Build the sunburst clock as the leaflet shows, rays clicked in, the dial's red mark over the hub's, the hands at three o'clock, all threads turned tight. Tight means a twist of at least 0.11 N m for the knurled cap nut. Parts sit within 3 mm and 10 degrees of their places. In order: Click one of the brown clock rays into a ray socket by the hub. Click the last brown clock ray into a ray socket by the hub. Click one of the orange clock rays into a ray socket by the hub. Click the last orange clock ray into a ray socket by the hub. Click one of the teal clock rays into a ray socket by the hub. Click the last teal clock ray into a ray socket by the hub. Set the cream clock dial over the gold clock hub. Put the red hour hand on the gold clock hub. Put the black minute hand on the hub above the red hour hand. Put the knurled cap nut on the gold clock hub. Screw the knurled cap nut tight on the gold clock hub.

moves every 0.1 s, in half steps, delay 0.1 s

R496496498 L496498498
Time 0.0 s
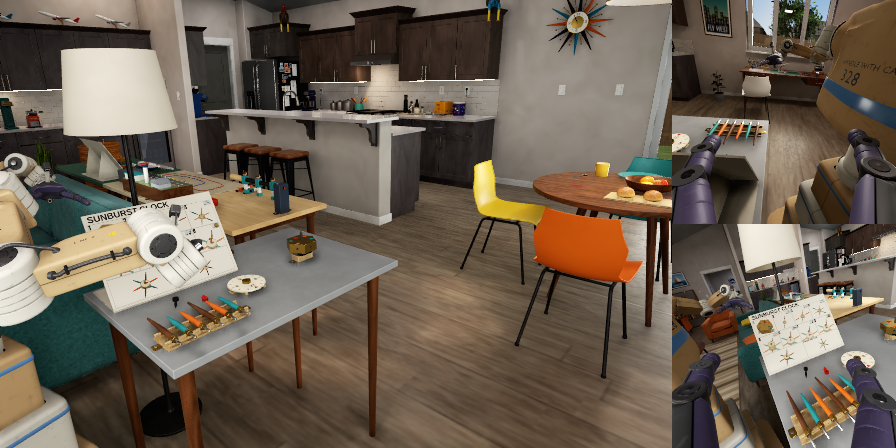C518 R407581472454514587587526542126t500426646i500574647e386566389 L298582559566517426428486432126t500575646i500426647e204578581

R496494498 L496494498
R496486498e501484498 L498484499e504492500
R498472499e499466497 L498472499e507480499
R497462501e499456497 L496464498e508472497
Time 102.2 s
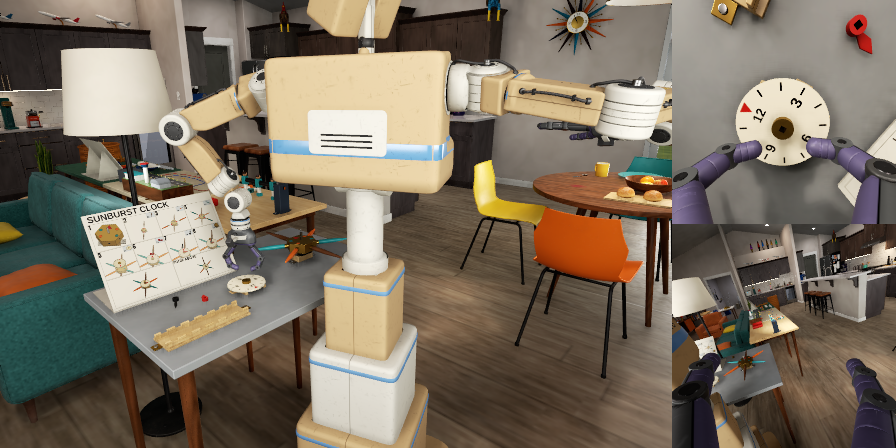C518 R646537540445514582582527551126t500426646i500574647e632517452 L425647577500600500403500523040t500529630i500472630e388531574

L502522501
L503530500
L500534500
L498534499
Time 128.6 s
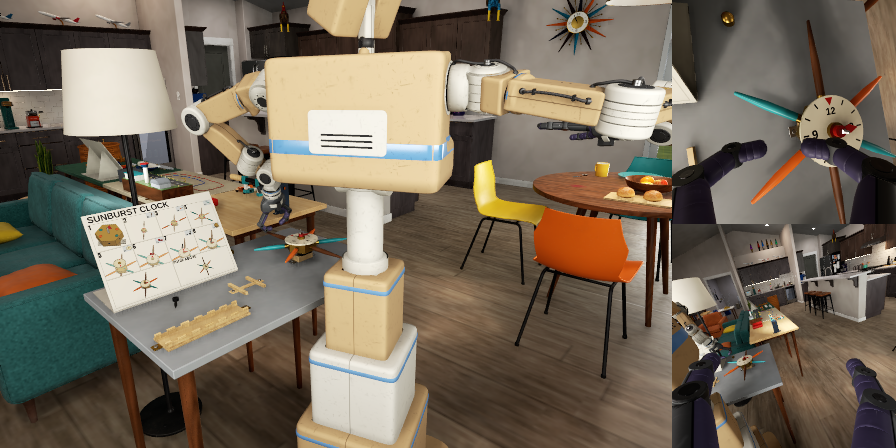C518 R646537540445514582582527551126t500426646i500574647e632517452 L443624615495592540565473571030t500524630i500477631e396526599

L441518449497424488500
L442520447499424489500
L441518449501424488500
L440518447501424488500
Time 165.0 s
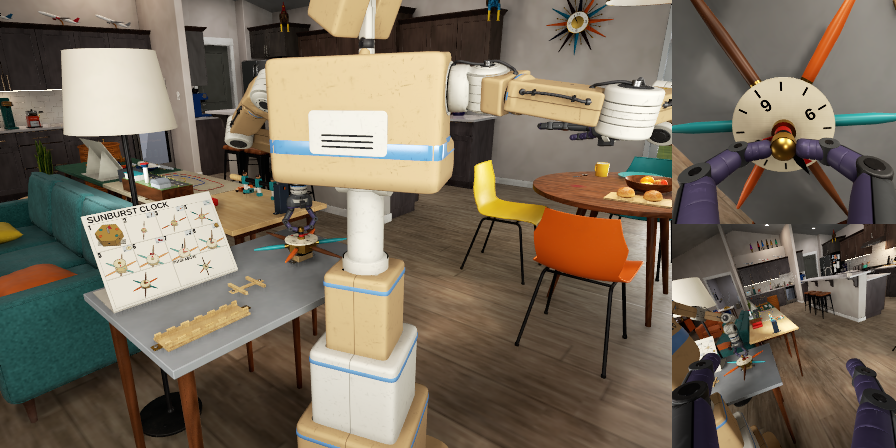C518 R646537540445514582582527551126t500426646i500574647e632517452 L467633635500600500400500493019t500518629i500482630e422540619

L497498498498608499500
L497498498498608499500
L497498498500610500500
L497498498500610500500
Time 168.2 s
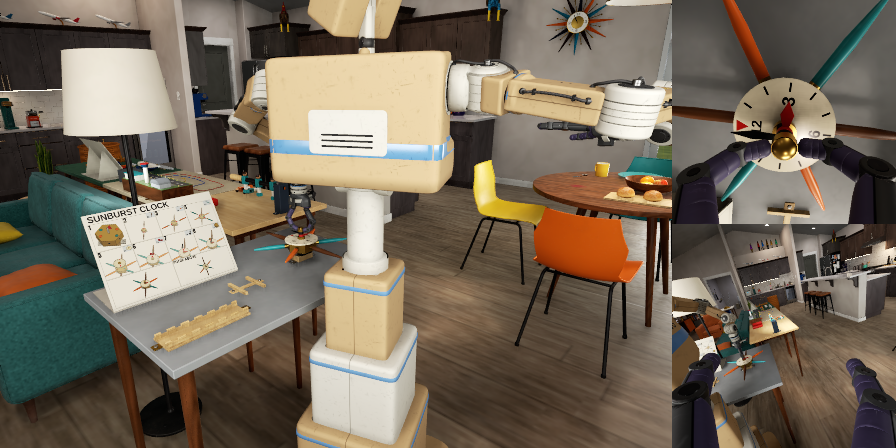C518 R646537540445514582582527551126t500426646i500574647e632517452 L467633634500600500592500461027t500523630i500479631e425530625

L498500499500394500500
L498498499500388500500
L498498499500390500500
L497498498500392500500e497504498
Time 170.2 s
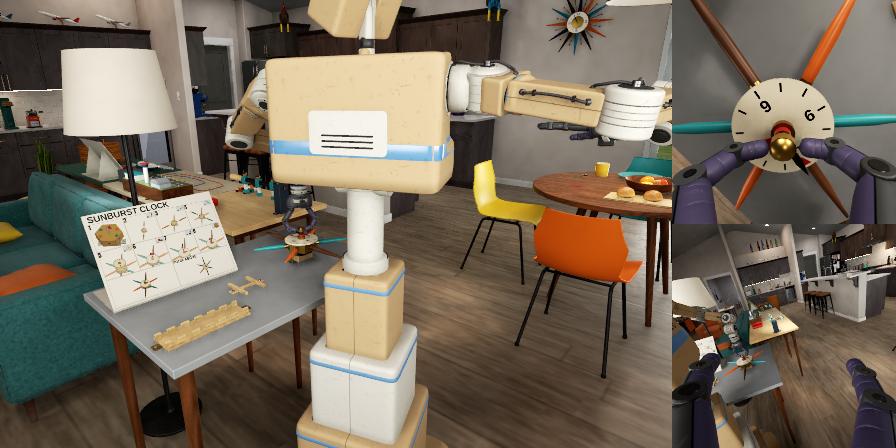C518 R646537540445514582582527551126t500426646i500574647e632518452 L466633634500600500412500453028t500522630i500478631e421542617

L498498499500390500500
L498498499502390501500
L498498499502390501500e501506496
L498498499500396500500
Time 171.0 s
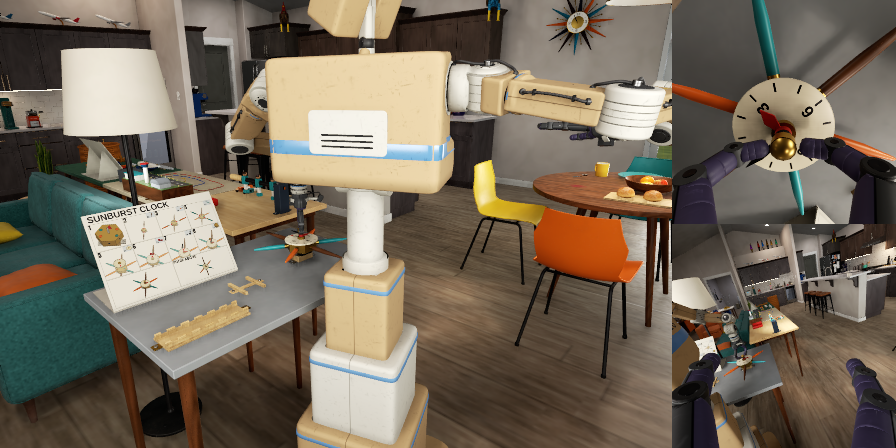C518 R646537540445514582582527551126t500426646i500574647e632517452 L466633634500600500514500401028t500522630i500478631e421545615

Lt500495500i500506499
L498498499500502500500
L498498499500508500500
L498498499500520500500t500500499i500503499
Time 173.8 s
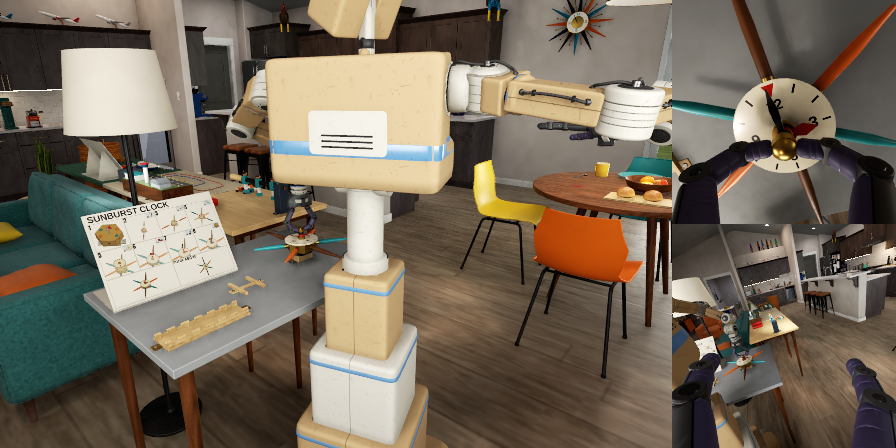C518 R646537540445514582582527551126t500426646i500574647e632518452 L467633634499600500598501520019t500518630i500483630e424532624

L497496498500610500500
L498498499498612499500
L498498499498602499500
L497496498500564500500
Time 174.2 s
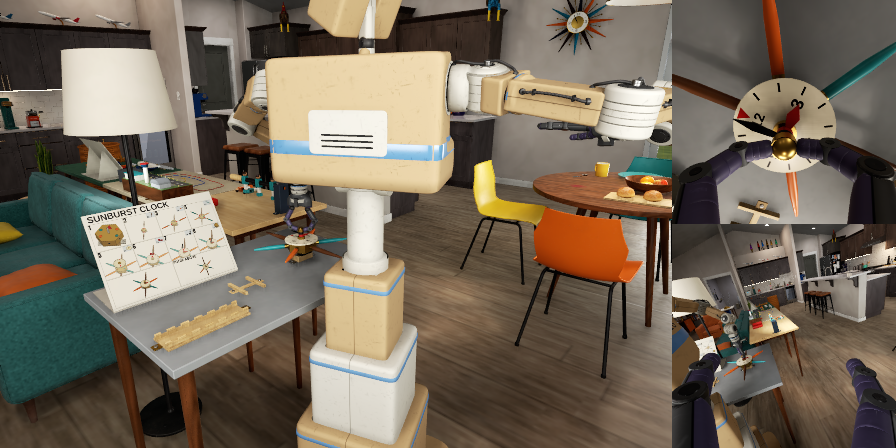C518 R646537540445514582582527551126t500426646i500574647e632517452 L467633634500600500582500443019t500518630i500483630e425530625

L497496498500522500500
L498498499500504500500
hold
hold
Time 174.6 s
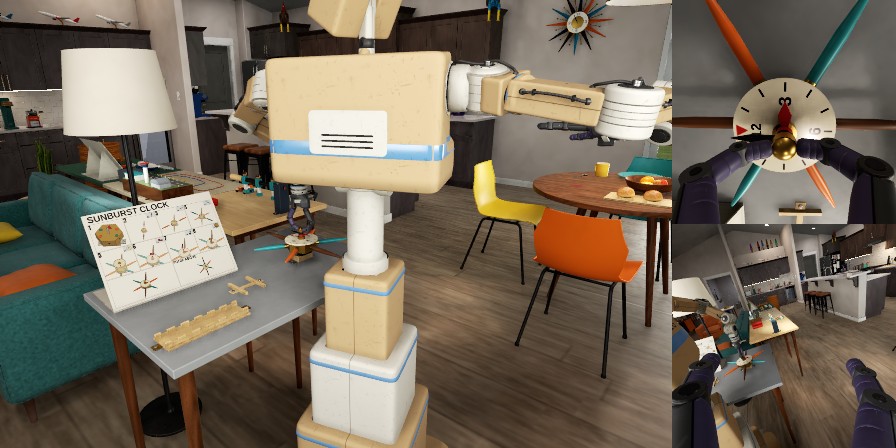C518 R646537540445514582582527551126t500426646i500574647e632517452 L467633634499600500576500435019t500518630i500483630e426529625

L498496499500496500500t500493497i500512495
L497496498500492500500t500498499i500504498
L497498498501480498500t500501500i500499500
L498498499501464498500t500503500i500497500
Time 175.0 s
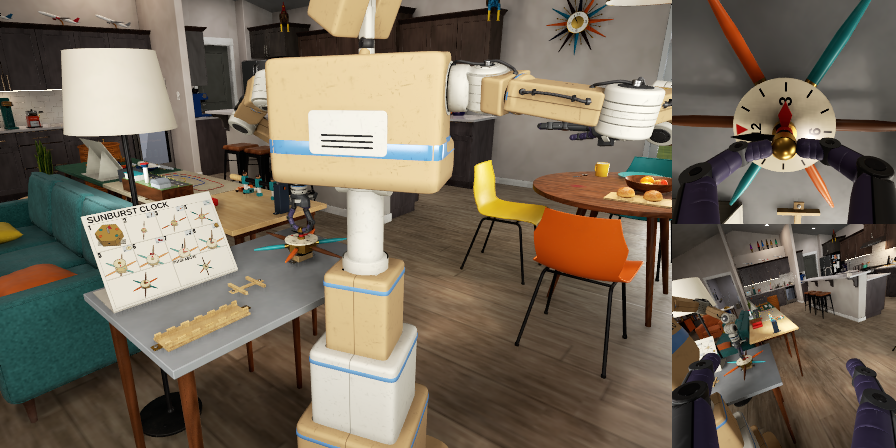C518 R646537541445514582582527551126t500426646i500574647e632517452 L466633634500600500581500441021t500519630i500482631e425530625

L498498499500434500500t500504500i500497500
L498500499500406500500
L498500499500390500500t500501500i500498500e498508496
L497498500500390500500
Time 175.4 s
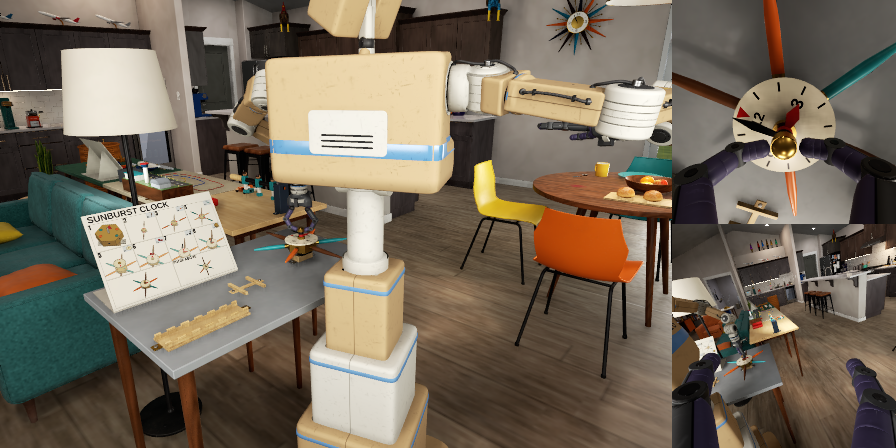C518 R646537540445514582582527551126t500426646i500574647e632517452 L467634634500600500600500500028t500523630i500479631e424531624

L497498500502388501500
L497498498502392501500
L497498498500390500500
L498498499500392500500
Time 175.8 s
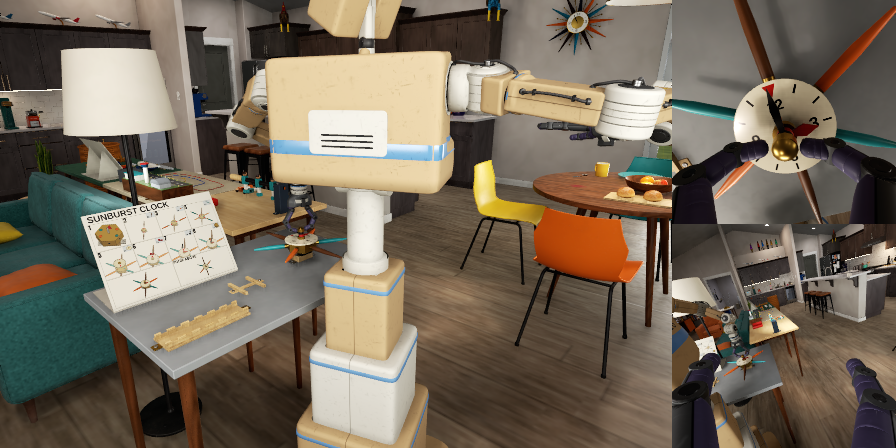C518 R646537540445514582582527551126t500426646i500574647e632517452 L466633634500600500575501566028t500523630i500478631e423534622

L498498499502388501500
L498498499503388500500
L498498499501390498500
L498498499500390500500e500506497
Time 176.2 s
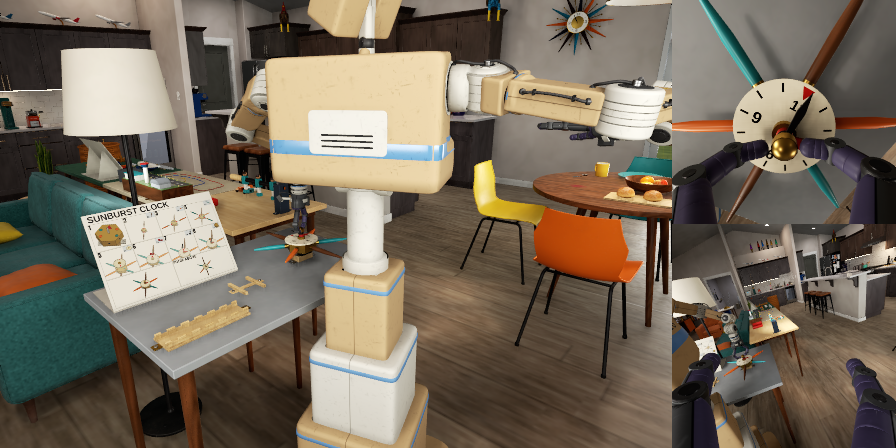C518 R646537540445514582582527551126t500426646i500574647e632517452 L466633634500600500501500600028t500523630i500478631e422536621

L498498499500390500500
L498498499500388500500
L497498500500388500500
L498498499500388500500
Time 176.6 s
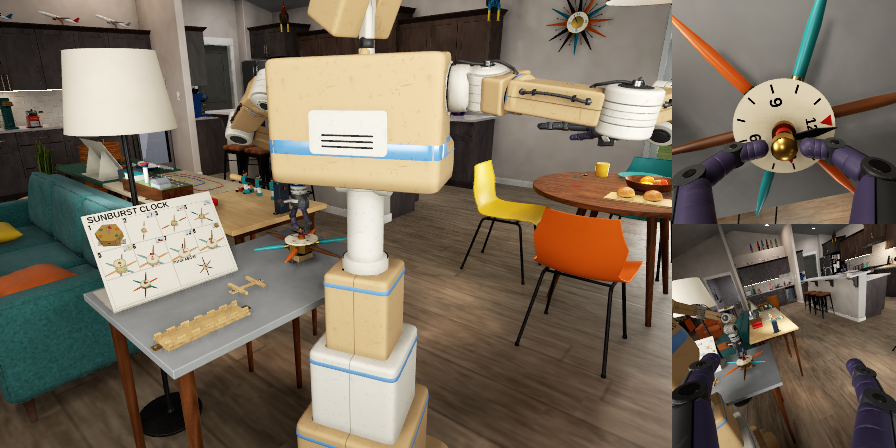C518 R646537540445514582582527551126t500426646i500574647e632517452 L467633634500600500427500568028t500523630i500478631e422538619

L498500499502392501500
L498500499502390501500
L498498499501390498500e498506496
L498498499501390498500
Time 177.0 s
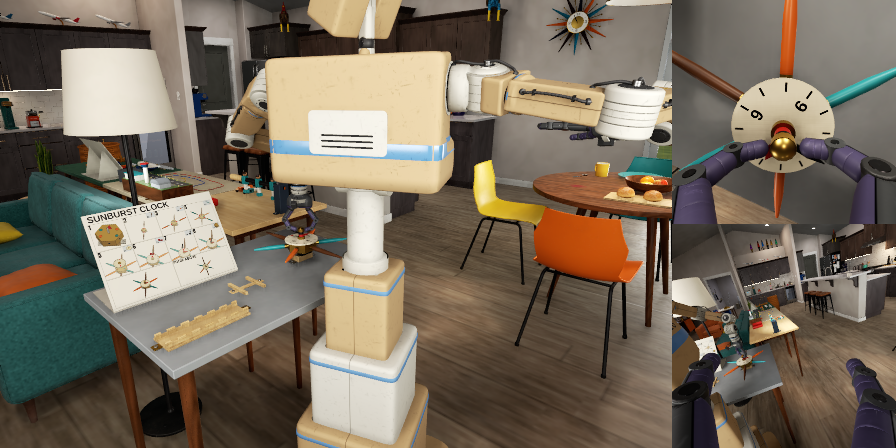C518 R646537540445514582582527551126t500426646i500574647e632517452 L467634634499600500400499492028t500523630i500478631e422541618

L498498499500392500500
L498498499500388500500
L498498499500390500500
L497498498500392500500
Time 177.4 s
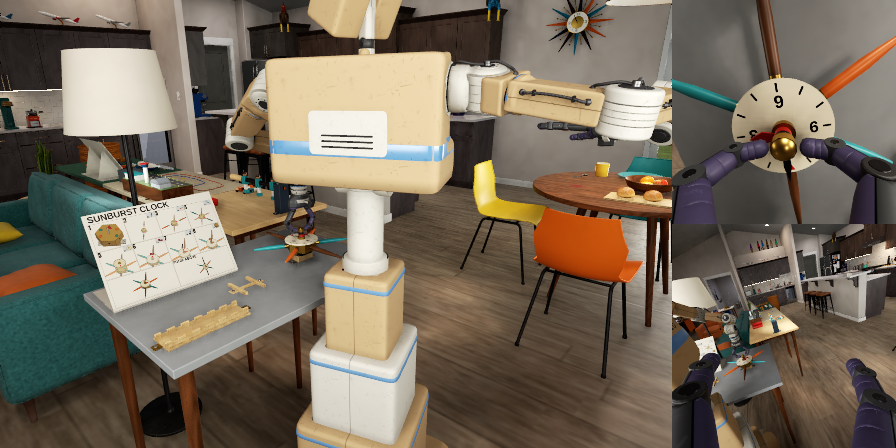C518 R646537540445514582582527551126t500426646i500574647e632518452 L467634634500600500439499421028t500523630i500478631e422543616

L498498499503390500500
L497498500502396501500
L498498499500438500500
L498498499500478500500
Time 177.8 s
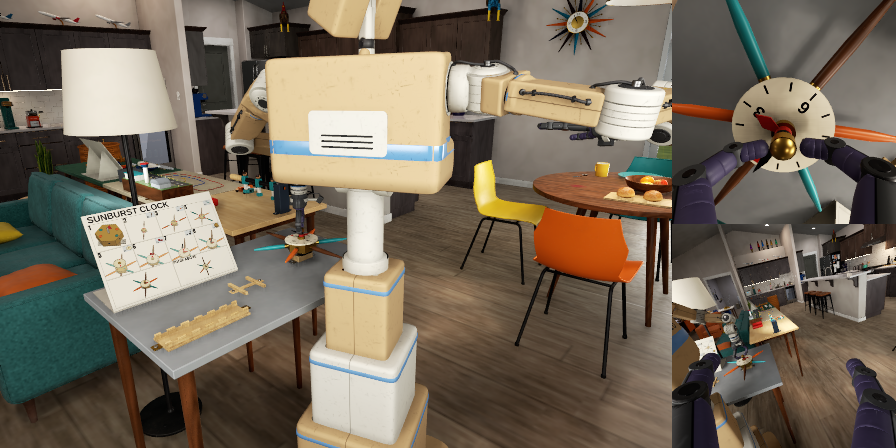C518 R646537540445514582582527551126t500426646i500574647e632518452 L467633634500600500510500401028t500523630i500478631e422545615

hold
hold
L498498499501504498500t500494500i500505500
L498498499501508498500
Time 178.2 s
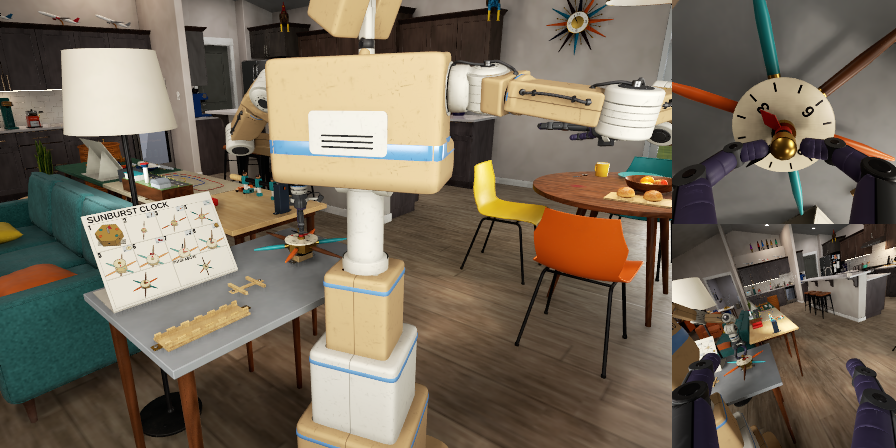C518 R646537540445514582582527551126t500426646i500574647e632518452 L467633634500600500514500401026t500521630i500479631e421545615

L497498498500520500500i500505500
L497498500500536500500t500499498i500505497
L497498500500566500500t500492495i500516491e503488510
L498498499500594500500t500485490i500525483
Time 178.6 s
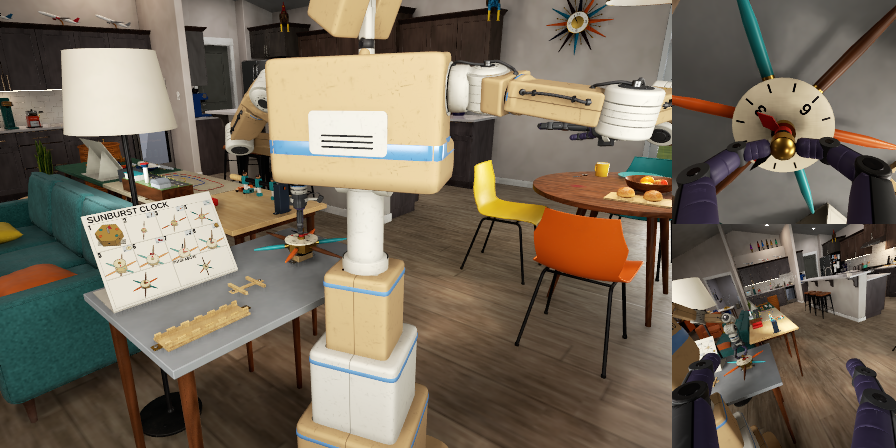C518 R646537540445514582582527551126t500426646i500574647e632518452 L467634634500600500493500400021t500519630i500481631e421544616

L498498499500608500500t500483490i500527482
L498498499498610499500t500482489i500528481
L497496498498610499500
L497498498500612500500
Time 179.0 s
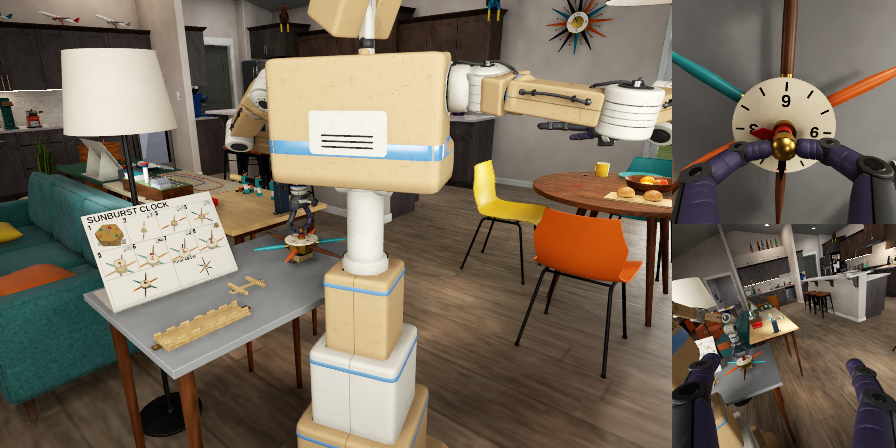C518 R646537540445514582582527551126t500426646i500574647e632518452 L467634634500600500424500435019t500518629i500482630e421542617

L498498499500612500500
L498498499500612500500
L497498498500612500500e504484511
L497498498500608500500
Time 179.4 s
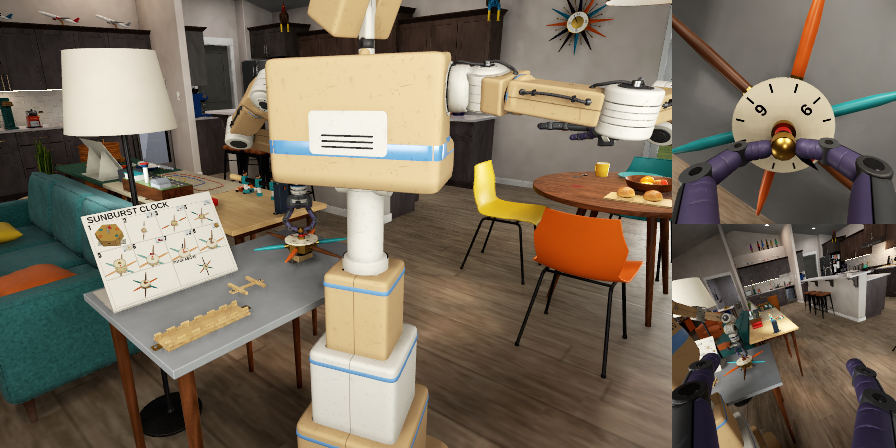C518 R646537540445514582582527551126t500426646i500574647e632517452 L467634635500600500403500524019t500517630i500482630e422539619

L497498498499610502500
L497498498499612502500
L497498498500612500500
L497498498500610500500
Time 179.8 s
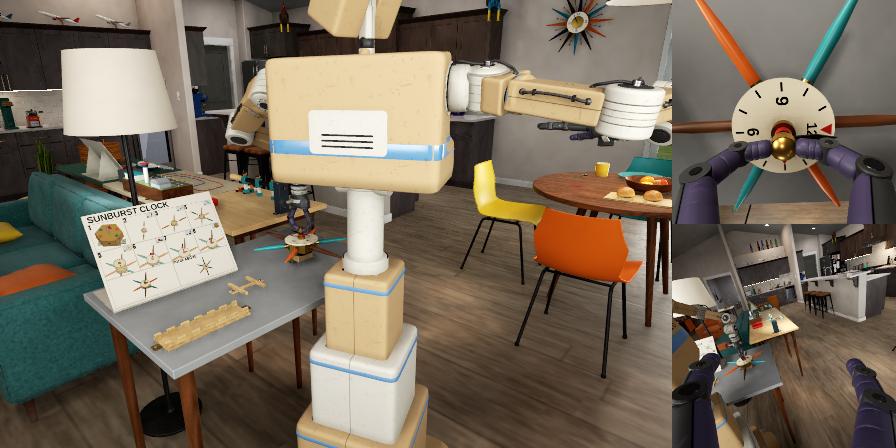C518 R646537540445514582582527551126t500426646i500574647e632517452 L467634635500600500453500588019t500518630i500482630e422537620

L497498498500608500500
L497498498500610500500
L497498498500608500500
L497498498500610500500
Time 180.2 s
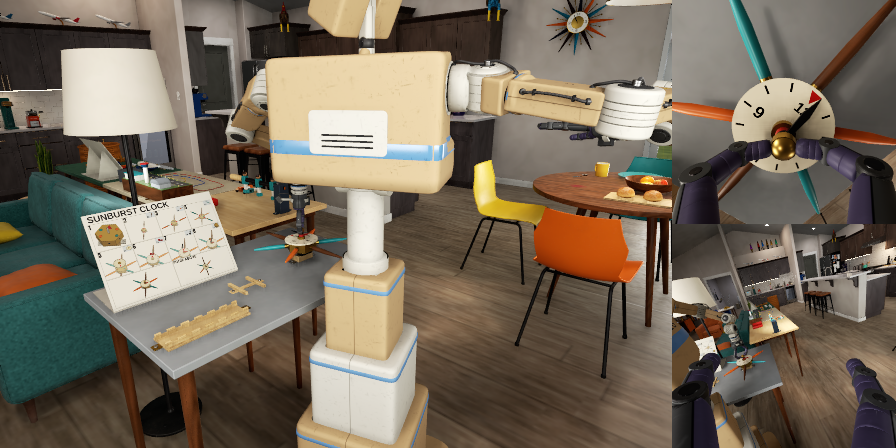C518 R646537540445514582582527551126t500426646i500574647e632517452 L467634634500600500523500597019t500518630i500482630e423535622

L497498498498610499500e507484511
L496498499498612499500
L496498499500612500500
L496496499500608500500
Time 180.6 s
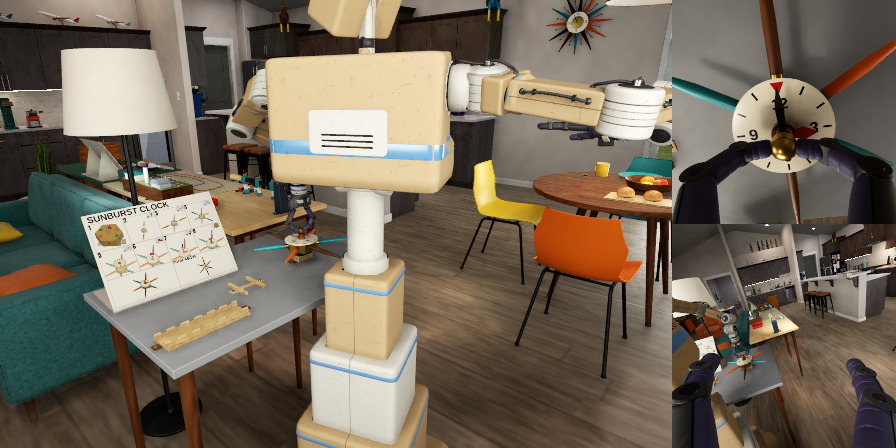C518 R646537540445514582582527551126t500426646i500574647e632517452 L467634634500600500587500549019t500518630i500482631e424532623

L496496499500612500500
L496498499500610500500
L496498499500610500500
L496498499500604500500
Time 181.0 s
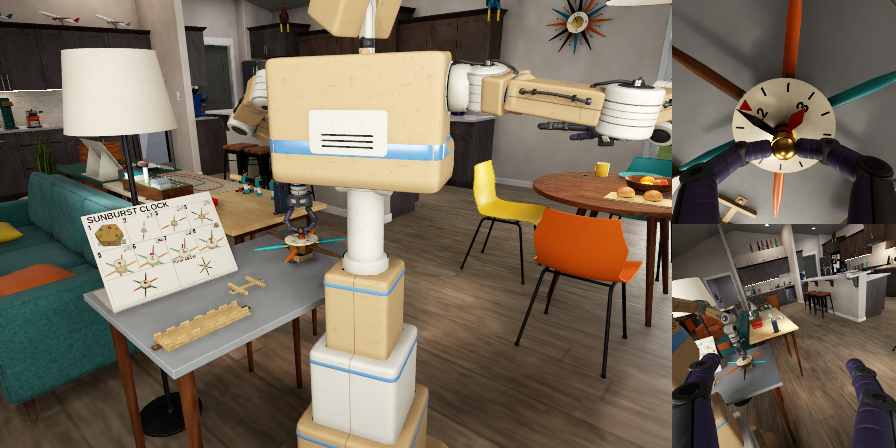C518 R646537540445514582582527551126t500426646i500574647e632517452 L467634634500600500591500459018t500518630i500483631e425530625

L496498499500564500500
hold
L497496500500504500500
hold
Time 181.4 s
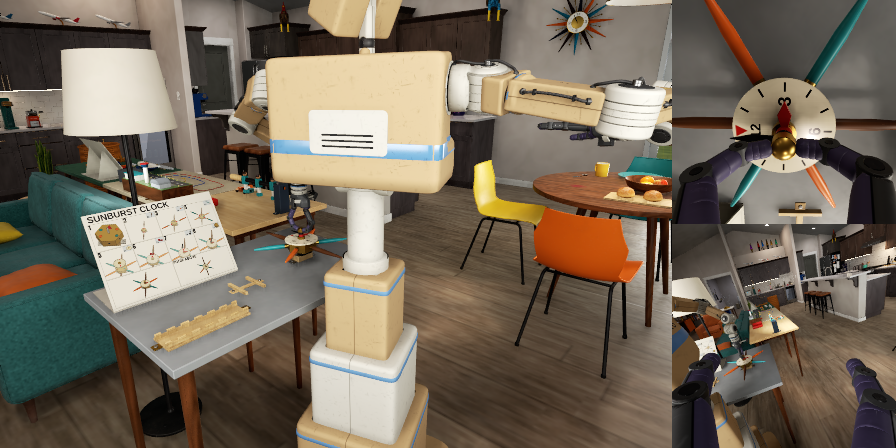C518 R646537540445514582582527551126t500426646i500574647e632517452 L467634634500600500575500434018t500518630i500483631e425529625

hold
L497498498500496500500t500486492i500522487
L496498499500490500500t500495497i500508496
L496498499500480500500t500501500i500499500
